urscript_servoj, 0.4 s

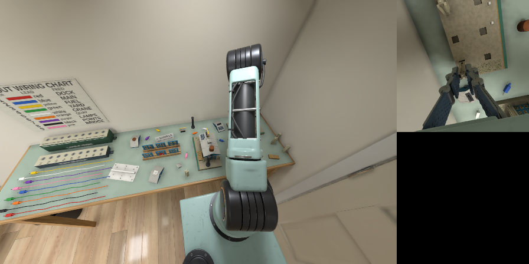R joints 12 56 -22 77 24 52 50, 568 -260 90, 0 0 -100, -100 1 0, 15. Torso joints 411. Base. Head -11 52. Camera -7 120 740, 60 -12 -79, -20 -98 0
servoj([0.2157, 0.9725, -0.3888, 1.3461, 0.4138, 0.9010, 0.8776])
rq_move(227)
set_torso([0.411])
set_base([0.000, 0.000, 0.0000])
set_head([-0.2000, 0.9073])

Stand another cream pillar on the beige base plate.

servoj([0.2190, 0.9959, -0.3831, 1.3362, 0.4185, 0.8881, 0.8776])
rq_move(254)
set_base([0.000, 0.000, -0.0001])
